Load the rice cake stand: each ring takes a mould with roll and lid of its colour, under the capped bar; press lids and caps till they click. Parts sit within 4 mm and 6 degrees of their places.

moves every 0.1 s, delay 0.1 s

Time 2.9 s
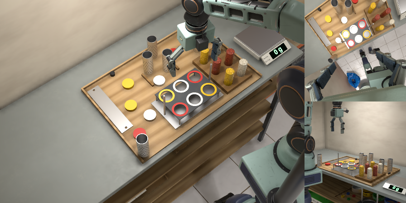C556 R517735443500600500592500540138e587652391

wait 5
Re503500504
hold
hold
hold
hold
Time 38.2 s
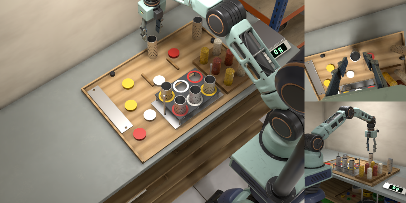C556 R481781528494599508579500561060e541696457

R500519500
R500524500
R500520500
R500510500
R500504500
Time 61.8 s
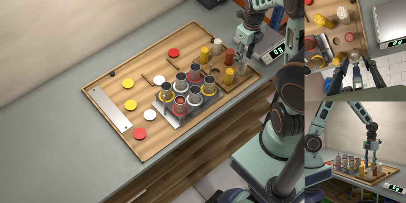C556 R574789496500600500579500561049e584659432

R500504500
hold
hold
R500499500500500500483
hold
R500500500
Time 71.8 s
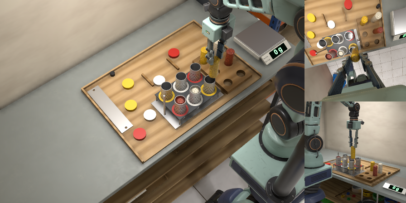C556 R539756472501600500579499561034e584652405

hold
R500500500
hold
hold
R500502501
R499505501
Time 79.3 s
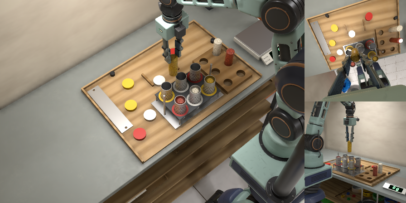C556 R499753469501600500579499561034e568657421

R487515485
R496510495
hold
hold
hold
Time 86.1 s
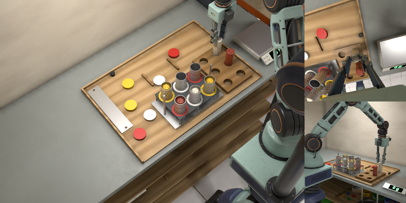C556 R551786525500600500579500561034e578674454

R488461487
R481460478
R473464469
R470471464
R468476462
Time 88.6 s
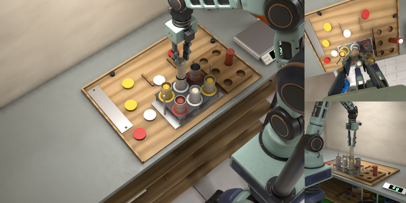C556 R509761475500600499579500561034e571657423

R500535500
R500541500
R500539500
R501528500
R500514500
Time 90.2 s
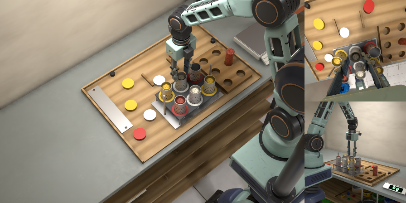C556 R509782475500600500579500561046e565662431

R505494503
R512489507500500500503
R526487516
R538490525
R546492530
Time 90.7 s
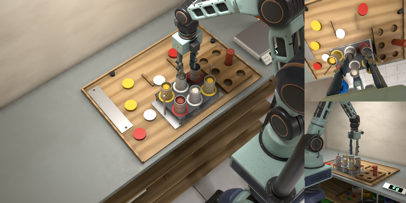C556 R517778480500600500579500561049e569660429

R547494529
R547496530e519499506
R547497530
R547499530
R546502530
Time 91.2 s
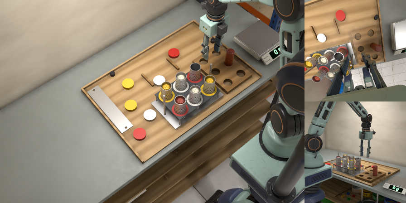C556 R540776496500600499579500561049e579659432

R544508529
R540514526
R528518518501500500500
R514518509
R504511502
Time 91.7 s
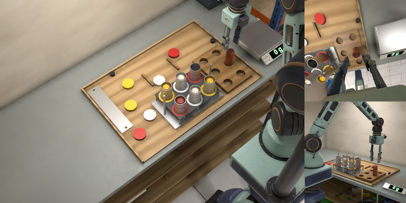C556 R562782511500600500579501561049e585663440

hold
hold
hold
R500505499
R500510499
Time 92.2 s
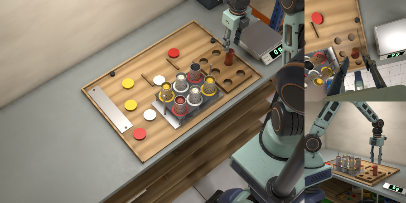C556 R562784511500600500579500561049e585664442

R500512500
R500511500
R500509500
R500507500
R500504500
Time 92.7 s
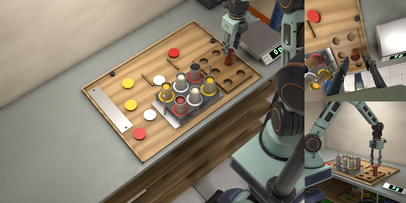C556 R562790511500600500579500561049e584666444

hold
hold
R500500500500500500483
hold
hold
hold
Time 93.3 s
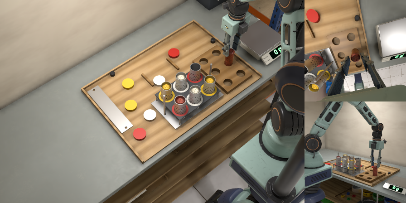C556 R562790511500600500579500561041e584666445

hold
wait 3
R500493500
R500485500
R500476499
R498469499
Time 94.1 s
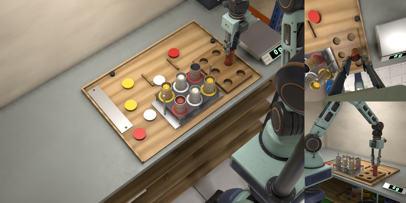C556 R562788511500600500579500561034e585665443

R493460496
R486456492
R478457487
R471461483
R464468479
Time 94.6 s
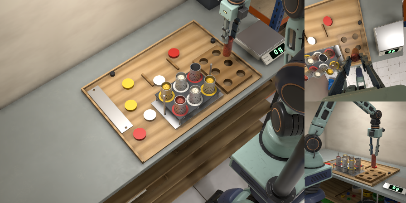C556 R557766507500600500579500561034e584659432

R461475477
R458481475
R457485474
R458493475499500500500
R463502478
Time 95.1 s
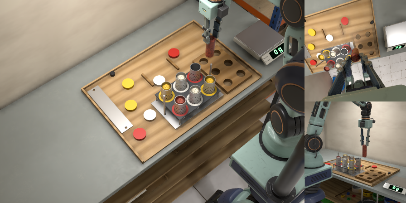C556 R538754495500600500579500561034e580656422

R475511486
R488515493
R497510497
hold
R500500500500500500500
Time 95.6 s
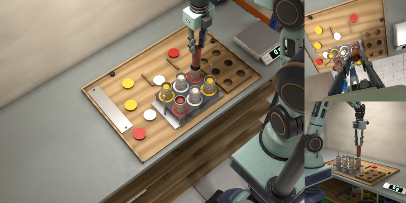C556 R524757486501600499579500561034e576656423

hold
hold
R500502501
R499505501
R499507501
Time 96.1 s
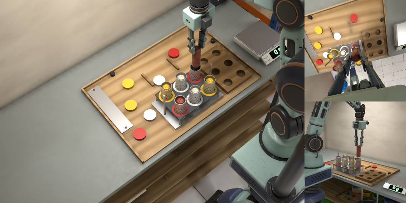C556 R524757486501600500579500561034e576657423

R500508500
R501508500
R500510500
R500522500
R500535500
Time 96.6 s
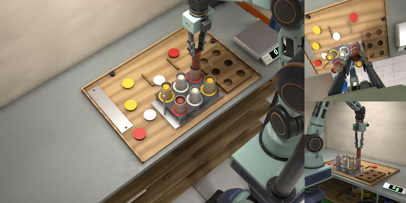C556 R524762487501600499579500561034e575657425

R500541500e496508518
R500539500
R500528500
R499515499
R500505499
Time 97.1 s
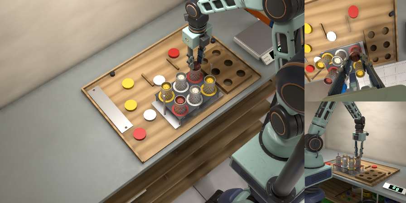C556 R524782487501600499579500561034e572661434

hold
hold
hold
R500500500500500500512
hold
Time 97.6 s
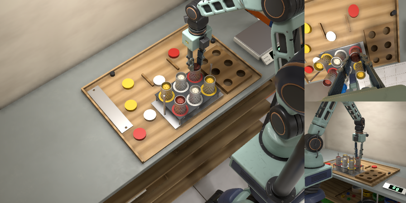C556 R524783486501600499579500561034e572662434

hold
hold
hold
hold
R496494497
R491488491500500500519
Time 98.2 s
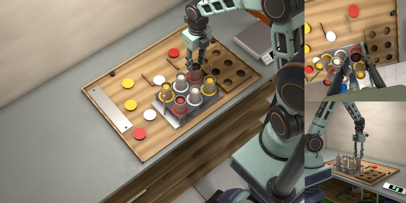C556 R524783486501600499579500561046e572662434

R479486479
R469487469
R463489463
R462491461500500500500
R461492461
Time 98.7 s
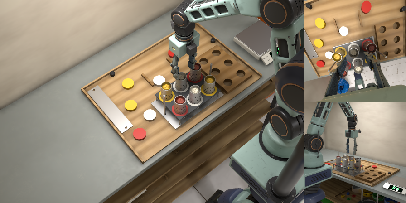C556 R511776474501600500579500561065e569659427

R460492460
R461494460
R461496461
R461500461
R461506461
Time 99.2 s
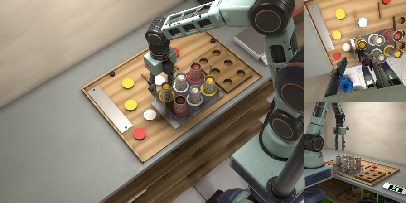C556 R488773449501600500579499561065e561660422

R463515464500500501500
R466523466
R472533472
R477541477e470520507
R484547484
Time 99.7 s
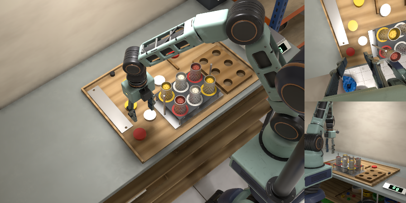C556 R471785430501600500579499561065e546667422

R490548491
R496539496
R499526498
R500512500
R500503500
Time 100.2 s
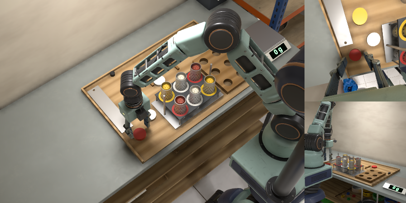C556 R467805426501600500579500561065e533677425

R500500500
hold
R500501500
R500505500
R500509500
R500513500
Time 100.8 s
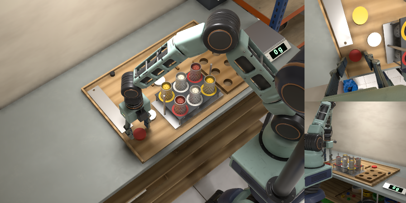C556 R467807426500600500579500561065e533678425

R500514500
R500511500
R500507500
R501504500
hold
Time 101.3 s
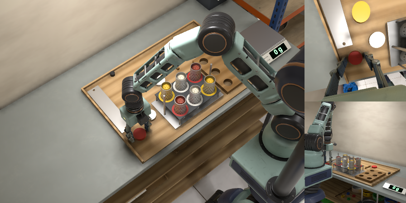C556 R467813426500600500579500561065e530681426

R500500501
R500500501500500500472
hold
R500500500
hold
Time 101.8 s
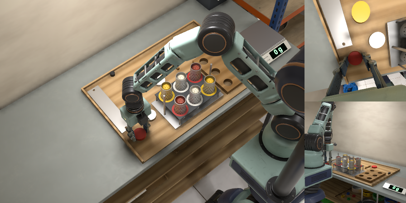C556 R467813427500600500579500561050e530681426

hold
hold
hold
hold
R500492500
R500481500
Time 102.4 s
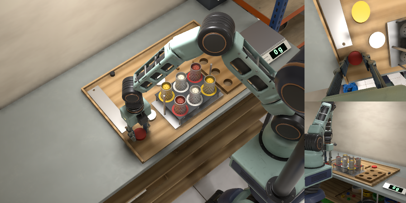C556 R467813427500600500579500561049e530681426

R502466501
R505456502
R509451503
R513451506
R520454510
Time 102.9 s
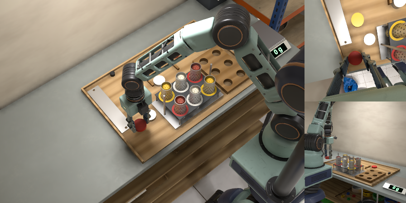C556 R469794428500600500579500561049e540671423

R527459513
R534467516
R540476519
R545487521
R546496522
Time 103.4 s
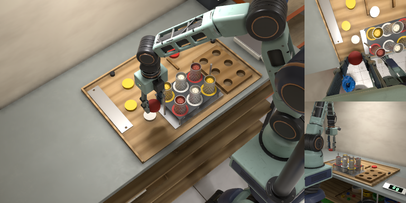C556 R485773436499600500579501561049e559659418

R545506521
R540513519
R527517513
R513516506500500499500
R504510502
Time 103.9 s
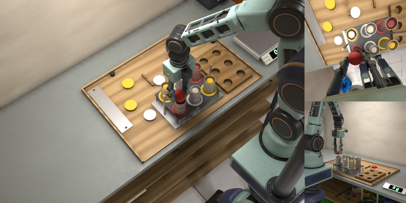C556 R505776446500600499579501561049e570655415

hold
R500500500
hold
R499501500
R499503500
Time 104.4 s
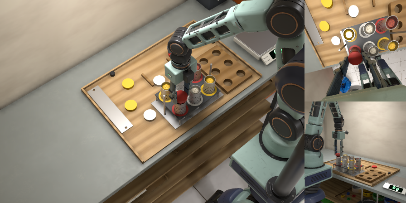C556 R507780447500600500579500561049e569656416

R499506500
R500510500
R500513500
R500512500e497503509
R500509500
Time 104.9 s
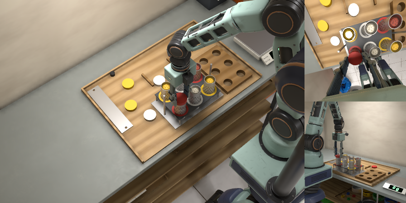C556 R507783447501600499579500561049e567657418

R500508500
R500511500
hold
hold
R501506500
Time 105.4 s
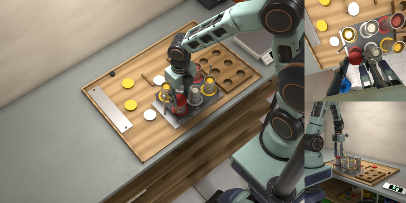C556 R507785447500600500579500561049e567657420

R501504500
R500503500
hold
hold
R501502500500500500510
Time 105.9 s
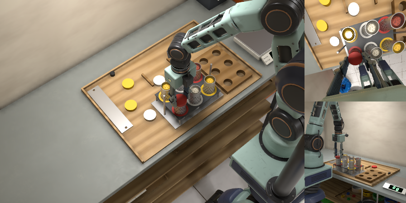C556 R507785447500600500579500561049e567657420

R500501500
R500501500
hold
hold
hold
hold
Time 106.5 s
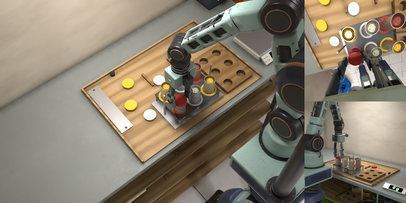C556 R507786447500600500579500561059e567657420

R500491500
R500480501500499500506
R496473509500495500500
R491471520500491500500
R485481534499486500500
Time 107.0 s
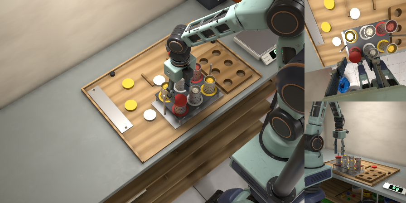C556 R506776449500600500576500565065e570656417

R480493545499483499500
R478503551500482499500
R478509552501481500500
R479514549501481501500
R479519547501481501500
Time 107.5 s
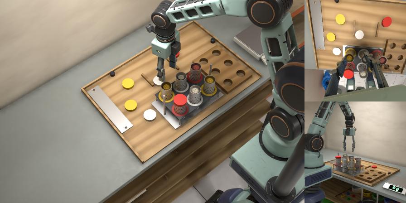C556 R495775474501600500551500586065e562663432

R483531539501481501500
R487542529501481501500
R491549519501482501500
R494551511501484501500
R497541504501490501500
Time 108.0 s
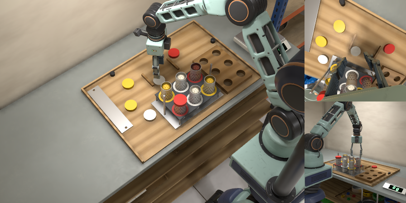C556 R487793490501600499522500598065e553680451

R499527500
R500513499
hold
R500500500500500500500
hold
hold
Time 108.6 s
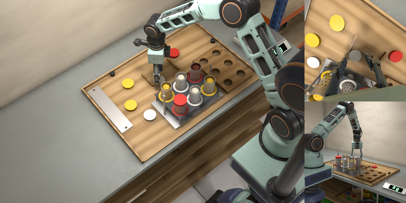C556 R487806492500600500513500599065e550686455

R500505499e502503504
R501510499
R501513499
R500513500
R499511500
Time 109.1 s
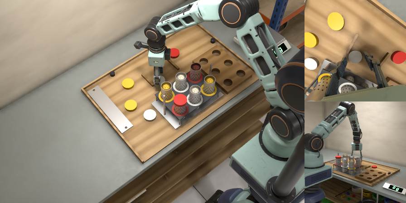C556 R487810491500600500513500599065e550688456

R500508500
hold
hold
R499500500500500500472
hold
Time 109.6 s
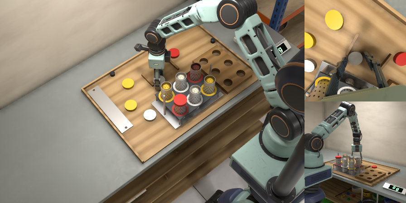C556 R487813491500600500513500599065e549690457

hold
hold
hold
hold
hold
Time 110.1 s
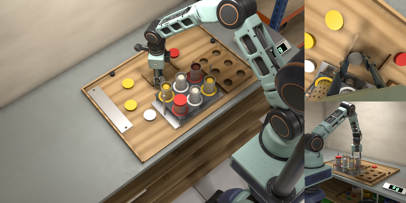C556 R487813491500600500513500599049e549690457

hold
R501492500
R501482500500502500500
R502467499500506500500
R503456497500510500500
R506451493500513500500
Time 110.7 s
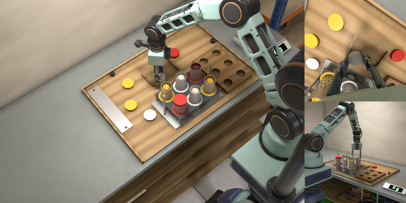C556 R487805491500600500517500599049e551685455

R511452489500515499500
R517456484499515499500
R522462479499515499500
R528473473499515499500
R533484468499514499500
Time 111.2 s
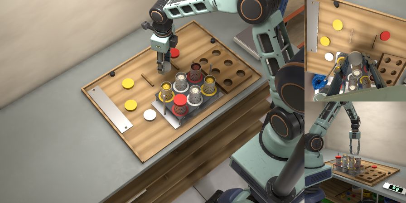C556 R495780484500600500543500590049e560669441

R536494466499514500500
R537500464499515500500
R537504465499514499500
R534506467500512499500
R525508475500507499500
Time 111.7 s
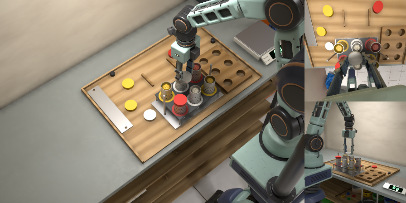C556 R514777466500600500566500575049e572657422

R515508485499503499500
R506505494
R502502499
hold
R500500500
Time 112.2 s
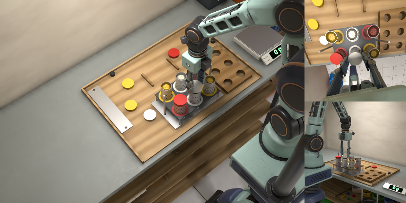C556 R522780459501600499571500571049e575655416

hold
R500502500
R500506500
R499511500
R499514500
R500512500
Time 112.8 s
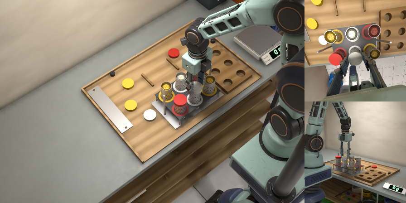C556 R522781459501600499571500571049e574655418

R500509500
R501508499
R500511500
R500512500
R501510500
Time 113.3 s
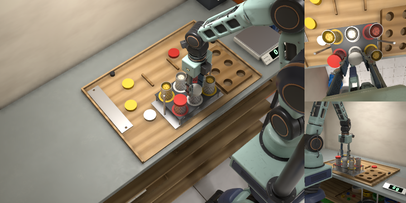C556 R522785459500600500571500571049e573656420

R501506500
R501502500
hold
hold
R500501500500500500510
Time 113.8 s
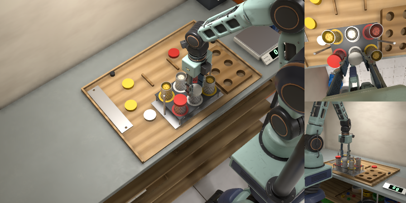C556 R522785459500600500571500571049e574656420

R500500500
hold
hold
hold
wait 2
R500491500
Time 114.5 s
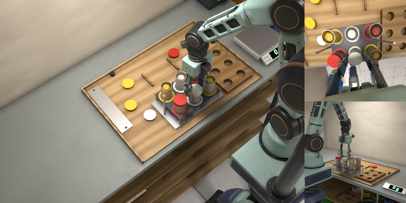C556 R522785459500600500571500571059e574656420

R497480501500500500506
R487473506
R474473512
R461484518
R453498522
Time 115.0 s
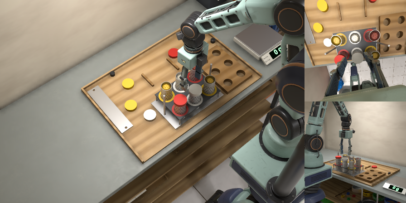C556 R516775461500600500571500571065e574655418

R449508524
R449512524e468526536
R450515523e467529534
R451518523501500501500
R451521523
